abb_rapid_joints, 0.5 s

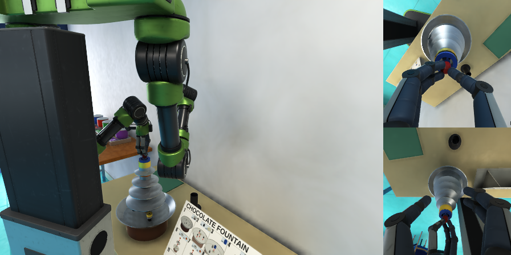R joints -8 11 126 39 -108 150, 461 -85 470, -7 10 -99, -46 -89 -5, 60, tips 0 -39 145, 12 38 147, -12 38 147. L joints -49 -3 135 -33 -103 -140, 347 3 421, 1 -1 -100, 99 11 1, 4, tips 0 10 143, 12 -12 146, -12 -12 146. Torso joints 800. Base. Camera -474 -473 810, 92 28 -28, 30 -96 2
T_ROB_R: MoveAbsJ [-8.1,11.0,126.5,39.2,-108.1,150.2], vmax, fine, tool0;
T_ROB_R: g_MoveTo 60.1;
T_ROB_R: Set_thumb [0.0,-39.0,145.1];
T_ROB_R: Set_index [11.5,38.1,146.6];
T_ROB_R: Set_middle [-11.5,38.3,146.6];
T_ROB_L: MoveAbsJ [-48.9,-3.5,134.9,-32.9,-102.7,-140.3], vmax, fine, tool0;
T_ROB_L: g_MoveTo 4.1;
T_ROB_L: Set_thumb [0.0,9.5,142.7];
T_ROB_L: Set_index [11.5,-11.6,146.0];
T_ROB_L: Set_middle [-11.5,-11.7,146.0];
Set_torso [799.8];
Set_base [0.0,0.0,0.0];

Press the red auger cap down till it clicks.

T_ROB_R: MoveAbsJ [-8.1,11.1,126.6,39.2,-108.2,150.4], vmax, fine, tool0;
T_ROB_R: g_MoveTo 60.2;
T_ROB_R: Set_thumb [0.0,-39.3,145.1];
T_ROB_R: Set_index [11.5,38.4,146.7];
T_ROB_R: Set_middle [-11.5,37.8,146.7];
T_ROB_L: MoveAbsJ [-49.1,-3.4,134.9,-33.0,-103.4,-140.5], vmax, fine, tool0;
T_ROB_L: g_MoveTo 0.0;
T_ROB_L: Set_thumb [0.0,6.9,143.1];
T_ROB_L: Set_index [11.5,-5.8,144.9];
T_ROB_L: Set_middle [-11.5,-6.7,144.6];
